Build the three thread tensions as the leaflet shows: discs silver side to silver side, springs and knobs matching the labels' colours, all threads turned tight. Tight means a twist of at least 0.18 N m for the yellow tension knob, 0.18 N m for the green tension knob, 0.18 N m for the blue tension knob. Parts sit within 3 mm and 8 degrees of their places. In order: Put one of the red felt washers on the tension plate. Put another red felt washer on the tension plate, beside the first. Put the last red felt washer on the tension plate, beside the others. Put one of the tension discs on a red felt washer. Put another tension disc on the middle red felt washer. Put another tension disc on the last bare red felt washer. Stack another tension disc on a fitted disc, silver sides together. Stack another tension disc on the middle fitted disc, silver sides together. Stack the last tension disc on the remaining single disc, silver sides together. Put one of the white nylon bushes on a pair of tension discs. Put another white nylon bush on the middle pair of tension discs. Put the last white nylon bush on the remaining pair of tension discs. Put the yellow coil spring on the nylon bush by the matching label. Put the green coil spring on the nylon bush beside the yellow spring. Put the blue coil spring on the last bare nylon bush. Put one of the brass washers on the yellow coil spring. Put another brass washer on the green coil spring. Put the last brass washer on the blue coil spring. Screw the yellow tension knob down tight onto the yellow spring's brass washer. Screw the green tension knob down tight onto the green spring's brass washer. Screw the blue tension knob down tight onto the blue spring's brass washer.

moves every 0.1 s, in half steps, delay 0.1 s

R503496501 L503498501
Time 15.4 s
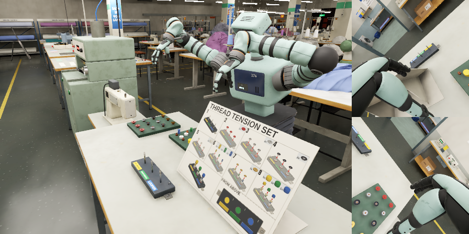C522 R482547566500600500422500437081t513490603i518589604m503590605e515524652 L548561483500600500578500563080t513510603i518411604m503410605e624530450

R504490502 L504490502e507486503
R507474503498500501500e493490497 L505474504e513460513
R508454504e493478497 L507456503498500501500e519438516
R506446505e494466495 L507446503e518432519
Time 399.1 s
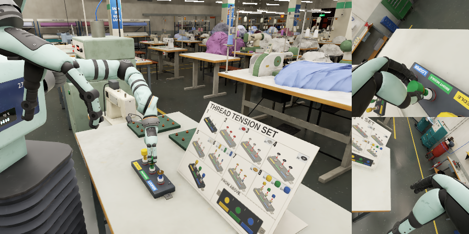C522 R460529323500600500599500484081t513490603i518589604m503590605e378510288 L476615435501600499491501600018t514475604i520445605m505445605e442551518

L499496498499600503500t498484495i499507498m500508497
L499496498499602503500
L499496498498602501500t499484495
L498496497500604500500t499483494i499507498m500509497
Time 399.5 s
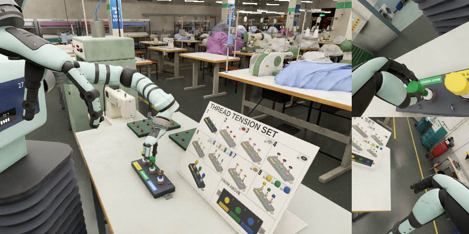C522 R461529323500600500599500484081t513490603i518589604m503590605e378510288 L477615435498600498562503578018t513476604i520446605m505445605e449556505

L498496497502604499500t499480493i498509497m500510496
L498496497502602499500t500479492
L498496497503596501500
L496494498503560501500m499511496
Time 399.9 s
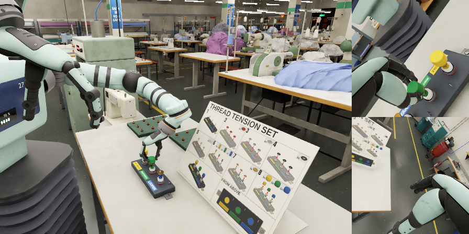C522 R461529323500600500599500484081t513490603i518589604m503590605e378510288 L477615435498600499599502513018t513476604i520446605m505445605e455555486

L496494498t500478492i499510497
L496494498500504500500
hold
L497496502t499479493i498509498m500510496
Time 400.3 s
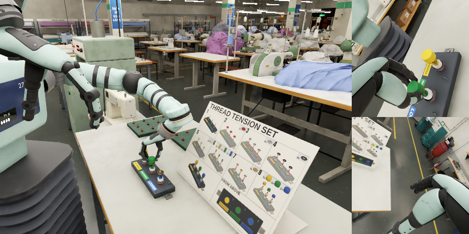C522 R461529323500600500599500484081t513490603i518589604m503590605e378510288 L477615435497600500600503495018t514476604i520446605m505445605e456555484

hold
L497496499
hold
Lt500482494i499508498m500509497
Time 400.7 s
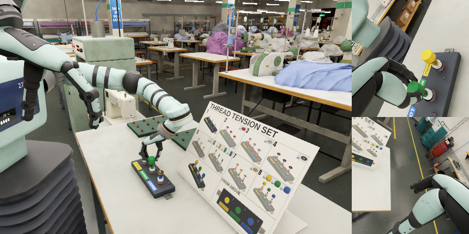C522 R460529323500600500599500484081t513490603i518589604m503590605e378510288 L477615435497600500600503495018t513476604i520446605m505445605e456555484

L496496498500496500500t500492498i500503499m500504499
L496496498500490500500t500501500i500499500m500499500
L496496498500458500500t500501500
L496496498500420500500t500501500i499498500m500498500
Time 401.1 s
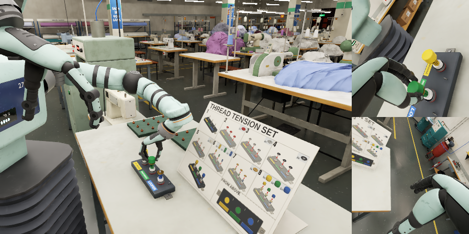C522 R461529323500600500599500484081t513490603i518589604m503590605e378510288 L477614435497600500600503503021t513478605i520445605m505444605e455556487

L497496502500400500500t500501500i500498500m500498500
L498496504500394500500t500502500i500497500m500497500
L498496504499394498500
L497498502497394499500t500501499m500499500e459494586
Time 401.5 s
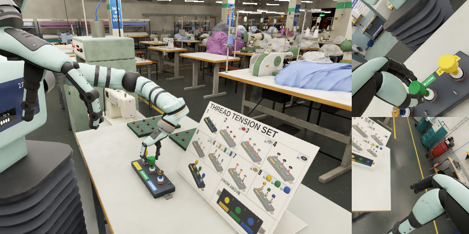C522 R461529323500600500599500484081t513490603i518589604m503590605e378510288 L477614434498600500571502570027t513481605i520442606m505441605e449557505

L497498502497392499500
L499498503499394498500
L499498503499400498500
L496496501497408499500t500500501
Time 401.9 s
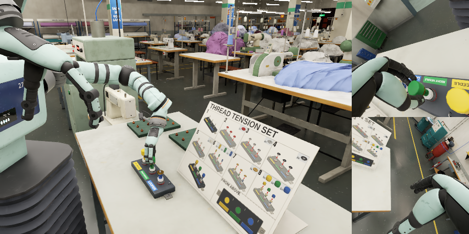C522 R460529323500600500599500484081t513490603i518589604m503590605e378510288 L477615435500600500499500600028t513481604i520440606m505441605e441552519

L494496499497412499500e484502519
L494498499497408499500
L497498499499402498500m501500500
L500496500501398497500
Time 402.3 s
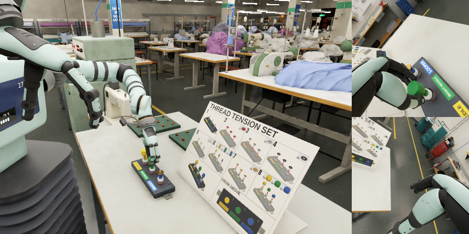C522 R460529323500600500599500484081t513490603i518589604m503590605e378510288 L476615435500600499435501576028t513481605i520440606m505441605e439556521

L500496500501394497500
L500496500501392497500
L500496500501392497500
L500496500503392498500
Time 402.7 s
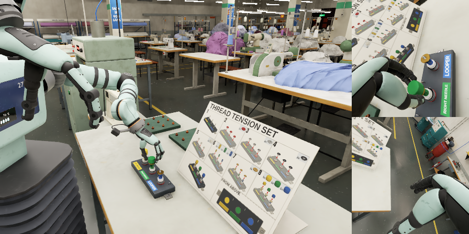C522 R461529323500600500599500484081t513490603i518589604m503590605e378510288 L476615435501600498400501506028t513481605i520440606m506441605e443567509

L499496498504408499500e539506412
L499496498505450497500
hold
L497496502
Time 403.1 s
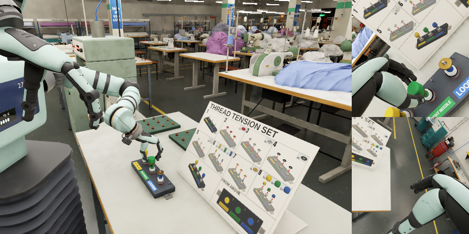C522 R461529322500600500599500484081t513490603i518589604m503590605e378510288 L477615434503600501411503455028t513481605i520440606m506441605e449567498

hold
hold
L498498501500504500500t500495500i500505500m500504500
L498498501500508500500t500494499i500503499m500503499
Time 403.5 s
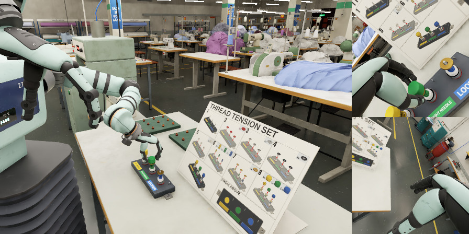C522 R460529323500600500599500484081t513490603i518589604m503590605e378510288 L477614435503600501411503455028t513481605i520441606m506441605e449567498

L498496501500520500500t501482495i499509498m499508497
L497496502500536500500t500497499i500502499m500502499
L498498504498562501500t501484495i499508498m500508497
L498496504498588501500t503472488i498515495m499514494
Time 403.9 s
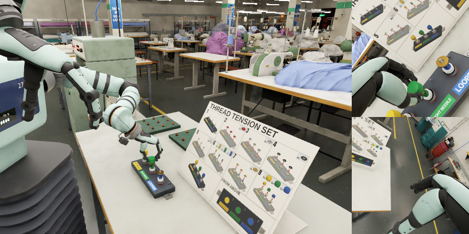C522 R461529323500600500599500484081t513490603i518589604m503590605e378510288 L476615434502600501403503475021t513477604i520444605m505443605e445568505

L498496504500600500500t504464482i497519493m499518492
L498496501499602498500m499517493e471454568
L498496501498602501500t503467484i498517494m500516493
L499496503498602501500t503469486i498516495m500515494
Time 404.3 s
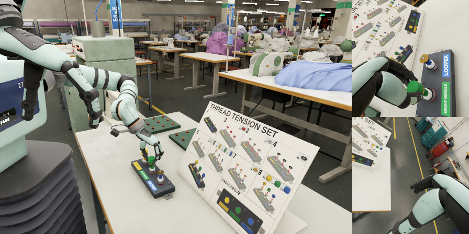C522 R460529323500600500599500484081t513490603i518589604m503590605e378510288 L476615435502600500412502547017t514475604i519445605m504445604e439559520

L498496501498598501500t502473489i498514496m501513495
L498496501498592501500t501478492i498510497m501510496
L501496502498592501500t500483494i499508497m501508497
L501496502498594501500t499487496i499506498m501506498
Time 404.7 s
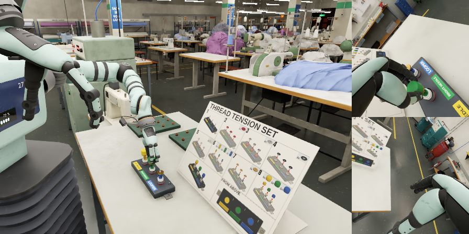C522 R461529323500600500599500484081t513490603i518589604m503590605e378510288 L476615435500600499466501594018t513475604i520445605m504445605e440550521

L500496500497596499500t498490497i499505498m501504498
L499496498498600501500m501505498
L499496498500602500500t499486496i499507498m500507498
L499496498500602500500t500480493i498510498m500510497
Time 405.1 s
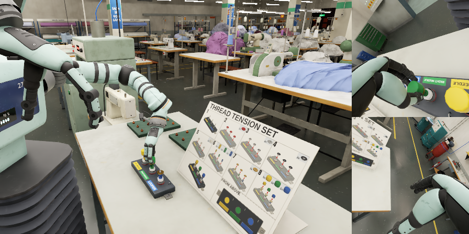C522 R460529323500600500599500484081t513490603i518589604m503590605e378510288 L476615435499600498539502592019t513476604i520445605m505444605e446556511

L499496498501600502500t501474490i498512496m499513495
L498496497503600501500t501475490m500512495
L498496497502602499500t500477491i498510496m500511495
L496496498502602499500t500479492i498509497m500509496
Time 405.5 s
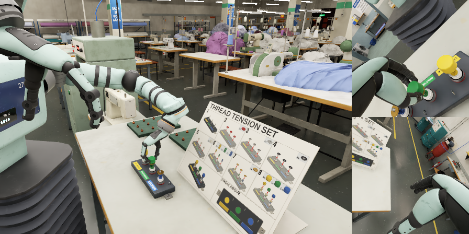C522 R461529323500600500599500484081t513490603i518589604m503590605e378510288 L477615435498600498592503540018t513476604i520446605m505445605e454557492

L496496498502572499500t500480493i498508498m500508497
L496494498502530499500t500481494
hold
Lt498483494m500507497
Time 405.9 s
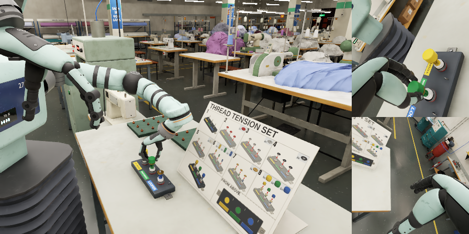C522 R461529323500600500599500484081t513490603i518589604m503590605e378510288 L477615435497600499600503499018t514476604i520446605m505445605e455556485

L497496499t498485495i499507498m500506498
L497496499502498499500t499493498i500503499m500503499
L497496499502492499500t501500500i500499500m501500500
L497496499500462500500t500501500m500499500e496498522
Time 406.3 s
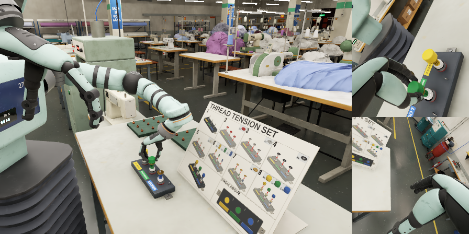C522 R460529323500600500599500484081t513490603i518589604m503590605e378510288 L477615435498600500600502500019t513477604i521445605m505445605e455556486

L497496502500424500500t500501500i499498500m500498500
L498496504500402500500t500501500i500498500m500497500
L498496504500394500500t500502500i500497500m500497500
L498498504500394500500i500498500m500499500
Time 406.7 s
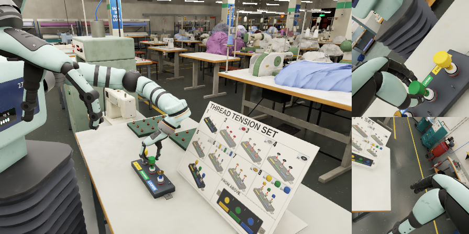C522 R461529323500600500599500484081t513490603i518589604m503590605e378510288 L477614434498600499583502555025t513480605i520443605m505442605e451557501

L498498504498394501500e460494583
L497498502498394501500
L497498502499394498500m500499500
L498498501499400498500i500499500
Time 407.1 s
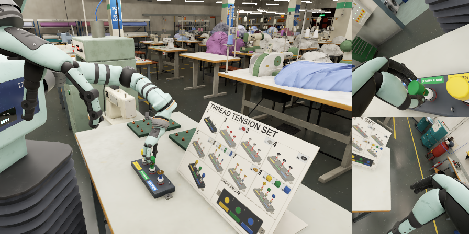C522 R460529323500600500599500484081t513490603i518589604m503590605e378510288 L477615435499600499518501598027t513481605i520441605m505441605e443553517

L496496501497408499500
L494496499497410499500e485498520
L494496499497408499500e485538510
L497498499499404498500
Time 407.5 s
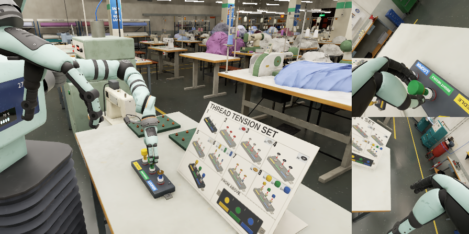C522 R460529323500600500599500484081t513490603i518589604m503590605e378510288 L476615435500600499450501587028t513481605i520440605m505440605e439553522

L500496500499398498500
L500494500501394497500
L500496500501394497500
L502496499501394497500
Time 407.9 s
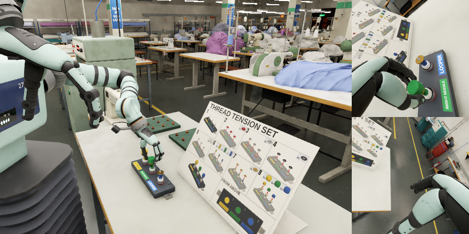C522 R460529323500600500599500484081t513490603i518589604m503590605e378511288 L476615435501600499404501528028t513481605i520440605m505440605e442564514

L499496498503392498500
L499496498503404498500e538504411
L499494498502444496500
hold
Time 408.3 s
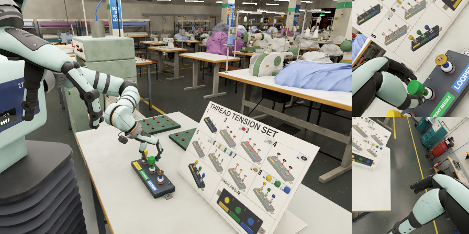C522 R461529323500600500599500484081t513490603i518589604m503590605e378510288 L477615435502600500410502457028t513481605i520440605m505440605e449566499

hold
hold
hold
Lt499499500
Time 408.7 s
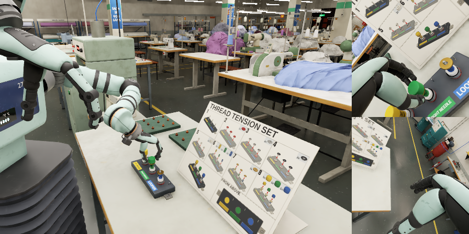C522 R460529323500600500599500484081t513490603i518589604m503590605e378510288 L476614435503600501411503455028t513481605i520440605m505440605e449566498

L498498501502504499500t499495500i500505500m500505500
L498498501500508500500
L498496501500520500500t500495500i500505500m500505500
L498496504500536500500t501490498i499503499m500503499
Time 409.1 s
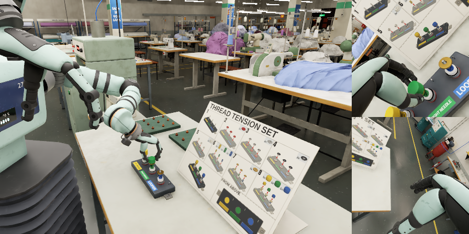C522 R461529323500600500599500484081t513490603i518589604m503590605e378510288 L477615434502600501409503459022t512478605i520444605m505443605e448567500

L498498504500562500500t502477492i498509497m500509496
L499498503500586500500t503468485i498514494m500514493
L499496503500598500500t502473488i499513495m500512494e469464579
L499496503497602499500t501473489i499513496m499513495
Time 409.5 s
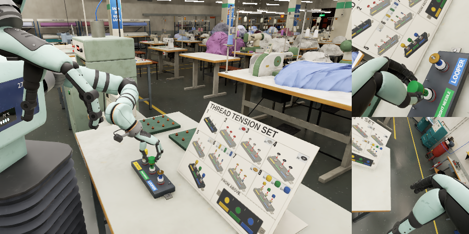C522 R460529323500600500599500484081t513490603i518589604m503590605e378510288 L476615435502600501401502510018t514475604i520445605m506445605e442564513

L499496503497602499500t501474489
L499496503498600501500t501475490i498512497
L499496503498598501500t501478492i498510497m500512496
L499496503497594499500t501482494i498508498m500509497
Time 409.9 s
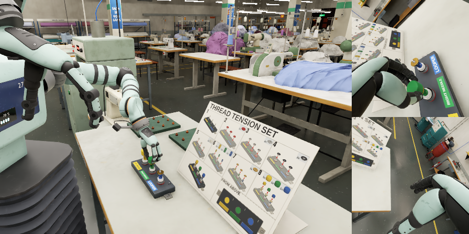C522 R460529323500600500599500484081t513490603i518589604m503590605e378510288 L476615435501600500435501576017t513475604i520446605m505444605e439553522

L502496503497588499500t501485495i499507498m500508497
L503496501498588501500t500487496i499506498m500507497
L502496499498594501500t499488496i499506498
L500496500498598501500
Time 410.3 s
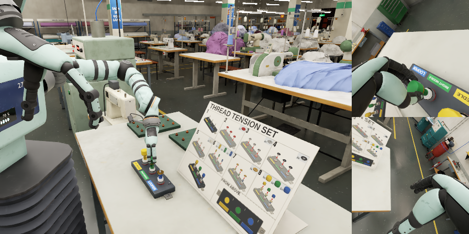C522 R460529323500600500599500484081t513490603i518589604m503590605e378510288 L476615435500600499498501600019t514476604i520445605m505444605e442552518

L500496500498600501500t499484495i499508498m500508497
L499496498498600501500t500479493i498511497m500511496
L499496498501600502500t501476491i498512496m500513495
L499494498503600501500
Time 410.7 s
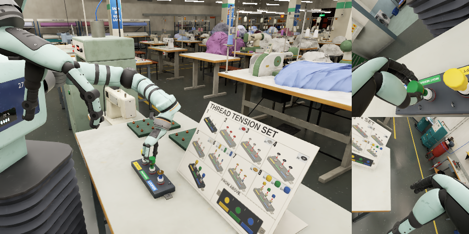C522 R461529323500600500599500484081t513490603i518589604m503590605e378510288 L477615435498600498567503574018t513476604i520446605m505444605e450557503

L498494497500600500500t501477491m500512495
L496494498500600500500t500478492i499510497
L497494499502576499500t500479492i499509497m499510495
L497494499502536499500t500480493i499508498m499510496
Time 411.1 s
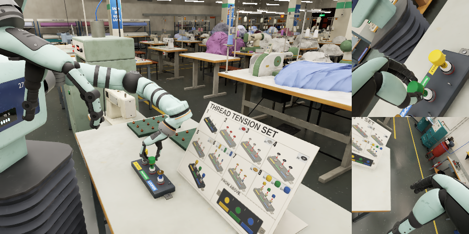C522 R461529323500600500599500484081t513490603i518589604m503590605e378510288 L477615435497600499599503510018t513476604i520446605m506445605e455556487

Lt500482494i498507498m500509497
Lt500483495m500508497
Lt499485495i499506498
L497496499500498500500t500493498i500503499m500504498
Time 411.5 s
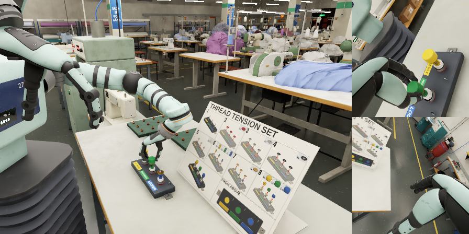C522 R461529323500600500599500484081t513490603i518589604m503590605e378510288 L477615435498600500600502502018t513476604i520446605m505444605e455556486

L497496499500494500500t500499500i501500500m499500500e502494496
L496494501500466500500t500501500i500499500m500499500
L496496501500426500500t500501500i500498500m500498500
L497496502500404500500t500501500i500498500m500498500
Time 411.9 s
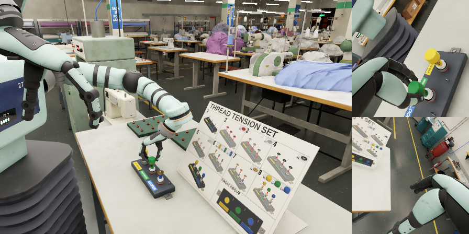C522 R461529322500600500599500484081t513490603i518589604m503590605e378510288 L477615435498600500598502521022t512479605i521444605m505443605e454555492

L498498504498396501500t500502500i500497500m500497500
L498498504498394501500m500499500e463500588
L497496502498396501500t501501499m500499500
L498496501499396498500
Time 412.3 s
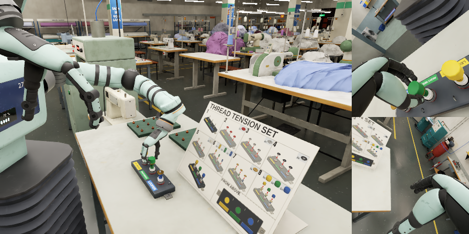C522 R460529323500600500599500484081t513490603i518589604m503590605e378510288 L477615435499600499555502584027t512481605i521441605m505441605e447555510

L499498503499394498500
L497498502497400499500i499499500
L496496501497408499500t500500501
L494498499498412501500
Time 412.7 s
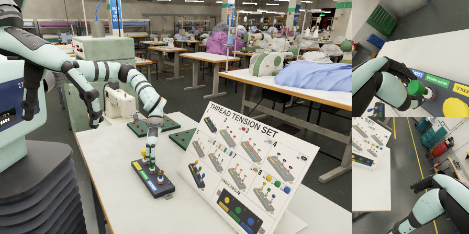C522 R460529323500600500599500484081t513490603i518589604m503590605e378510288 L477615435500600499481501598028t513481604i520441605m505441605e441549521

L496498498499408498500e487536509
L497498499499402498500
L500496500498396497500
L500494500501396497500
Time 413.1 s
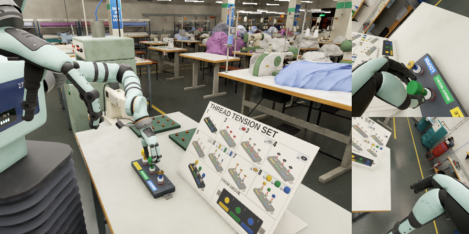C522 R460529323500600500599500484081t513490603i518589604m503590605e378511288 L476615435500600499422501562028t513481605i520440605m505441605e440558520

L500494500501394497500
L500498500502394496500
L500498500503396498500
L499496498503406498500e539502412
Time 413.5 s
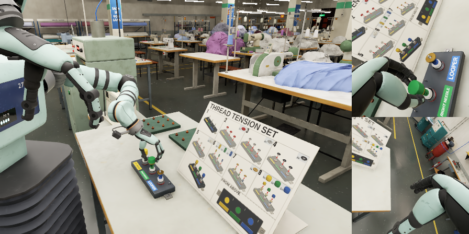C522 R461529323500600500599500484081t513490603i518589604m503590605e378511288 L476615435501600499401501487028t513481605i520440605m505441605e446567505

L499494498503444498500
hold
hold
hold
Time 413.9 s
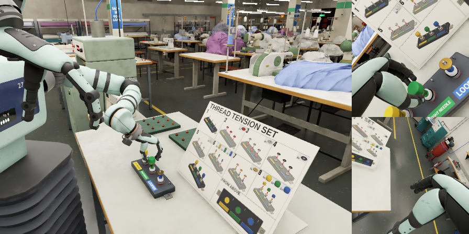C522 R461529322500600500599500484081t513490603i518589604m503590605e378510288 L477615434502600501411502454028t513481605i520440605m505441605e449565498

hold
Lt500499500
L498498501500504500500t500494500i500505500m500505500
L498498501500508500500
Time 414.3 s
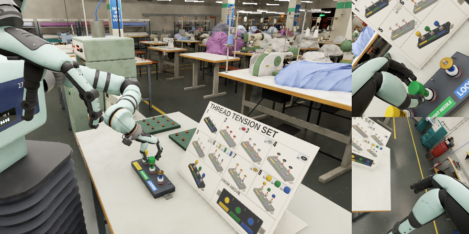C522 R460529323500600500599500484081t513490603i518589604m503590605e378510288 L477615435502600501411503455027t513480605i520440605m505441605e449565498

L498498501500520500500i500505500
L497498502500536500500t500492498i500502500m500503499
L497498502500566500500t502479492i499508497m500508496
L498498504498594501500t502472488i498512496m500513494e467480579
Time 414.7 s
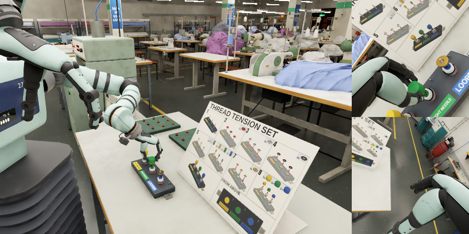C522 R460529323500600500599500484081t513490603i518589604m503590605e378510288 L476615435502600501403502476020t514477605i520444606m505444605e446566505

L499496503497606499500t501477491i498510496m500511495
L499496503499608498500t500476490i499511496m500513495
L499496503500610500500
L498496501498608501500t499477491i499511497
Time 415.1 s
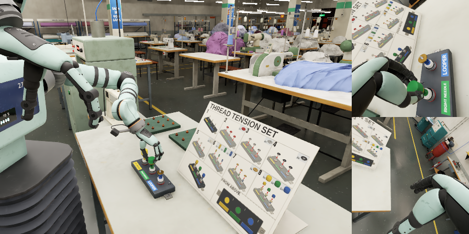C522 R460529323500600500599500484081t513490603i518589604m503590605e378510288 L476615435502600500415501552017t515475604i520445605m505444605e439557520

L498496501497600502500e507432510
L501496502497590502500t499479492i498509497m500512495
L504496502498588501500t500481493i498508498m500510496
L503496501500598500500t499483494i498507498m500509497
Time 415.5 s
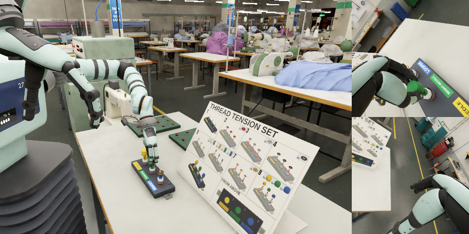C522 R461529323500600500599500484081t513490603i518589604m503590605e378510288 L476615435501600499473501596017t515475604i520445605m505444605e442548520

L500496500498606501500t498484495
L500496500497608502500t497485495i499507498
L499496498499610503500t497486495
L499494498501610502500i499506498m500509497
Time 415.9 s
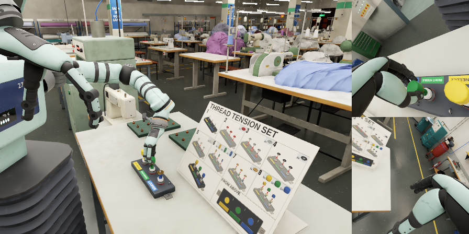C522 R461529323500600500599500484081t513490603i518589604m503590605e378510288 L477615435499600498549502587018t514475604i520445605m505444605e448555508

L499494498501608502500t498485495i499507498
L496496498501608502500t499482494i499508498m500510496
L496494498502584499500t499480493i499509497m500512495
L497494499502540499500i498508498m500511496
